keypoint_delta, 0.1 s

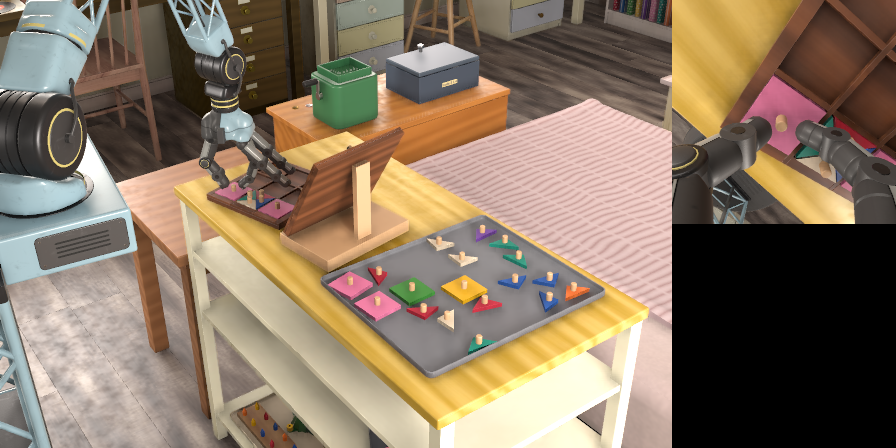R -268 933 1787, 0 100 0, 99 0 -13, 20, tips 0 -23 176, 30 126 156, 0 20 178, -30 126 156. Base. Camera 983, -2 51 86, 100 4 0

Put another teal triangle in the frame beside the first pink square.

R504482500504500500495500501t500500500i500502498m500500500r500502497 B500500500
